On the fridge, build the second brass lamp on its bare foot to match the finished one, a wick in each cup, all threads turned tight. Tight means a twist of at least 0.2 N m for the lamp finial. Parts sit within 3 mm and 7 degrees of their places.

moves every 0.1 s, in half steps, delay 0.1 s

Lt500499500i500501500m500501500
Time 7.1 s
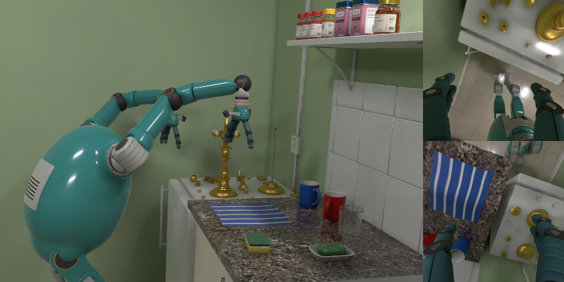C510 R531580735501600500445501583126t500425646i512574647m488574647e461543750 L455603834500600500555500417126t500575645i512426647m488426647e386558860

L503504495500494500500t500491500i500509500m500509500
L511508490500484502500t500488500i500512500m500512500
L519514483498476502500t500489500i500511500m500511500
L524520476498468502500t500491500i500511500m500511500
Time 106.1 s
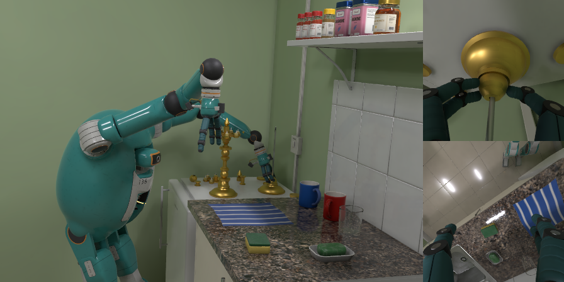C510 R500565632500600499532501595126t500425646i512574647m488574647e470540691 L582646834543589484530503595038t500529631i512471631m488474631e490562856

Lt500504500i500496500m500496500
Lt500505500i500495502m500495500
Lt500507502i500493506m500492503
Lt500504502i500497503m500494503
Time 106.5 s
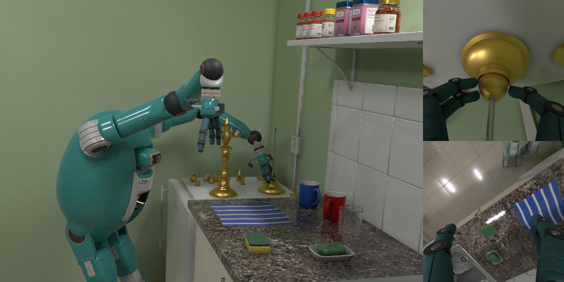C510 R500565632500600499532501595126t500425646i512574647m488574647e470540691 L582646834543589484530503595049t500534631i512466633m488469631e490563856

L488494504t500504505i500494508m500490510
L467482511t500506509i500495507m500493509
L452472530502496502500m500495507
L450466553502488502500
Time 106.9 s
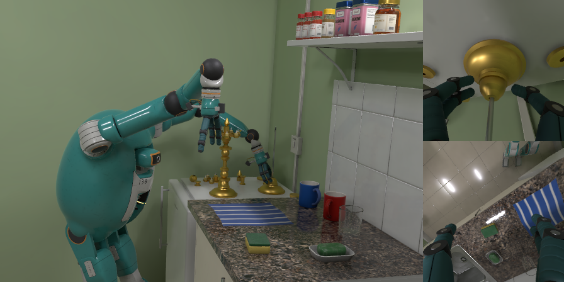C510 R500565632500600499532501595126t500425646i512574647m488574647e470540691 L575642837543589485529502596064t500540640i512459641m488459641e484559860

L463472573503480504500
L486488589505474507500
L505502594506470509500
L511514595504470510500e520508487
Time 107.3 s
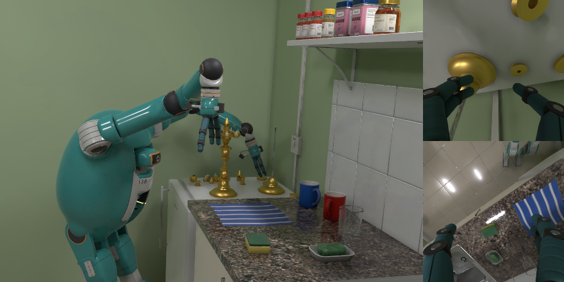C510 R500565632500600499532501595126t500425646i512574647m488574647e470540691 L572639856541591496510500599065t500542641i512459642m488459642e478558864

L512520597504470510500e529512481
L510520598504470510500
L507522596504470510500
L505520596503470508500
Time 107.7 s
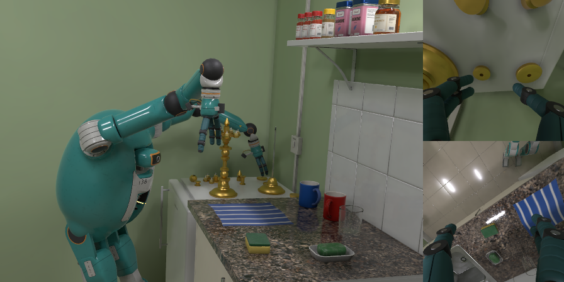C510 R500565632500600499532501595126t500425646i512574647m488574647e470540691 L574644878534594507487497599065t500541641i512459642m488459642e485563860

L504518586503474508500
L503512566503480506500
L501506542503486504500
L501502518
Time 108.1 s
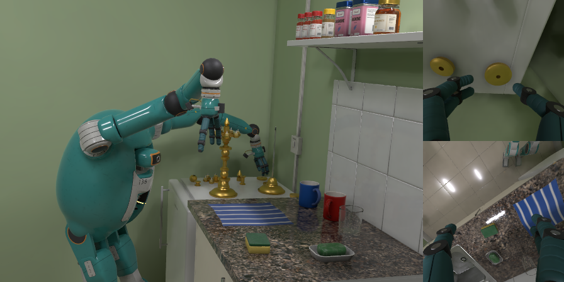C510 R500565632500600499532501595126t500425646i512574647m488574647e470540691 L574647893528595513472495596065t500541641i512459642m488459642e492572855

hold
hold
L500500502
hold
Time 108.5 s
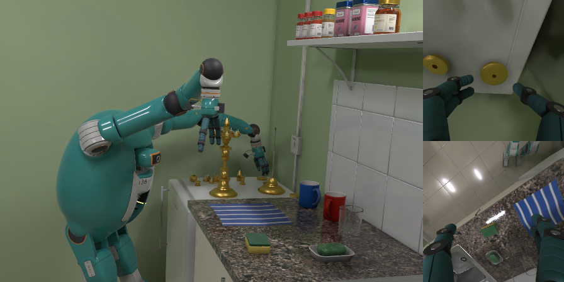C510 R500565632500600499532501595126t500425646i512574647m488574647e470540691 L574647894528595514472494596065t500541641i512459642m488459642e493572854

hold
L500524500
L500546500
L500544500
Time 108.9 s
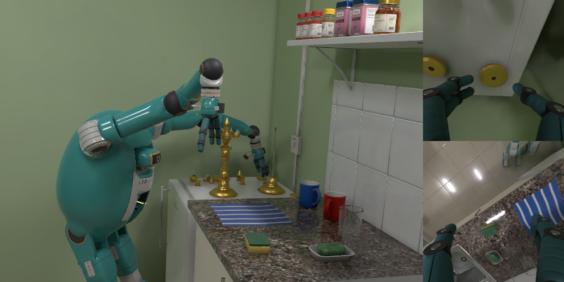C510 R500565632500600499532501595126t500425646i512574647m488574647e470540691 L574652894527595514472494596065t500541641i512459642m488459642e494576854

L500528500t500498497i500505494m500504494
L500516500t500495493i500505493m500505493
L500518500i500506494
L505516503i500505493m500504493
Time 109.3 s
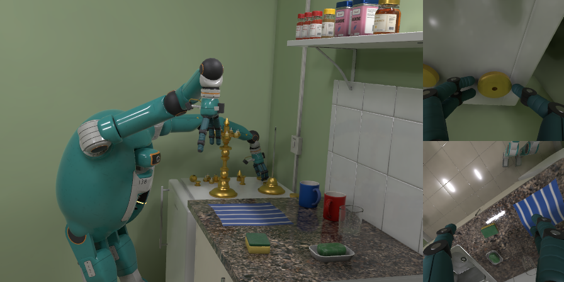C510 R499565631500600499532501595126t500425646i512574647m488574647e470540691 L574656894528595513471495596056t500538636i512463635m488464636e494579853

L503516504t500500502i500506496m500505495
Lt500504505i500506497m500505496
Li500506500m500500499
L502504500t500496501i500503499m500502500
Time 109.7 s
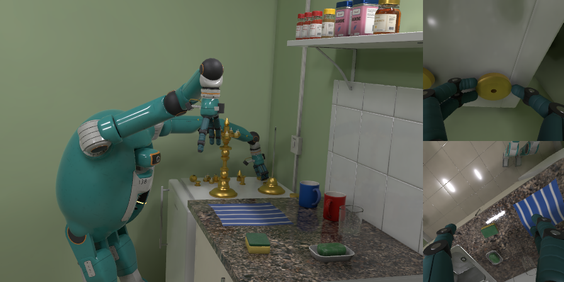C510 R499565631500600499532501595126t500425646i512574647m488574647e470540691 L574656894528595514471494596052t500538637i512469631m488469631e495581852

L502502500t500494499m500502500
Lt500491496i500504499m500505499
Lt500492496m500505498
Lt500492496i500505499
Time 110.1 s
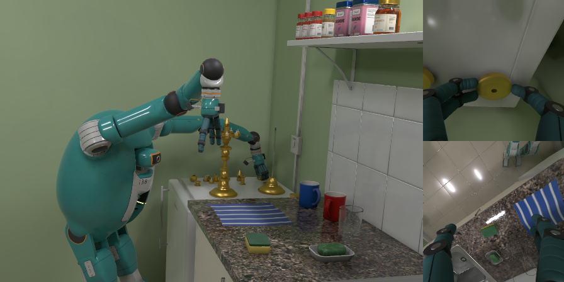C510 R500565632500600499532501595126t500425646i512574647m488574647e470541691 L575657894528595514471494596050t500537636i512469631m488469631e495581852

Li500506499m500506498
Lt500491497m500507498
hold
L502486498t500490497i500507498
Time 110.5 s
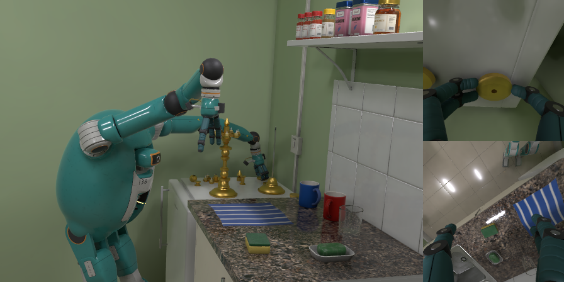C510 R500565632500600499532501595126t500425646i512574647m488574647e470540691 L575657894528595514472494596050t500537635i512469631m488469631e495581852

L503464495500502500500
L506438487500508498500t500489497i500508498m500509497
L510416474501514496500
L516406461501518496500t500487496i500509497
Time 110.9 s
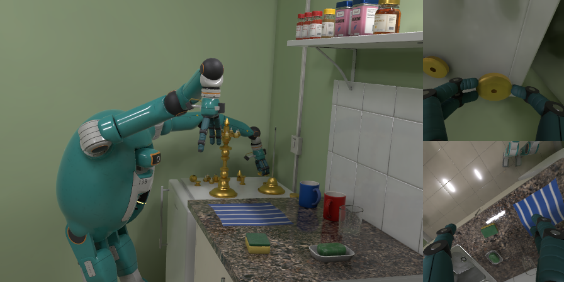C510 R500565632500600499532501595126t500425646i512574647m488574647e470540691 L576645891530595512477495597050t500536634i512469631m488469631e492571855

L519408456501520496500
L519412454499520496500t500486496i500510497m500510496
L517410455499522496500
L513408453500522498500t500485495i500511496m500511495
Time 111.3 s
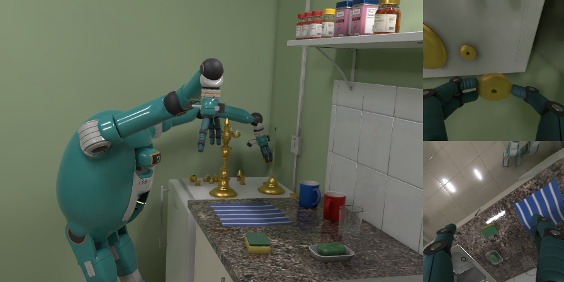C510 R500565632500600499532501595126t500425646i512574647m488574647e470540691 L581625880534594507493495600050t500536634i512469631m488469631e489560856

L507408454500518498500e491458495
L503410455500518498500t500484495i500512496m500512495
L499408456500518500500
L495408456500516500500t500483494m500513495
